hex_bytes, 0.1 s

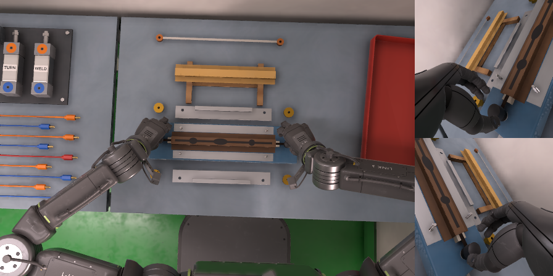R 206 1156 117, 0 100 1, -46 -1 89, 35, tips 13 16 105, 20 63 105, 5 63 105, -8 34 55, -18 33 50. L -128 1155 129, 0 100 0, -52 1 -85, 35, tips 12 -16 105, 19 -63 105, 5 -63 105, -8 -33 56, -18 -33 50. Base. Camera 1240, 0 99 11, 100 0 0

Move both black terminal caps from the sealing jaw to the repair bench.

7FF80482D80080080090B8008008008008008008008008008008008008008008007FE80182F800800800915800800800800800800800800800800800800800800800800800800
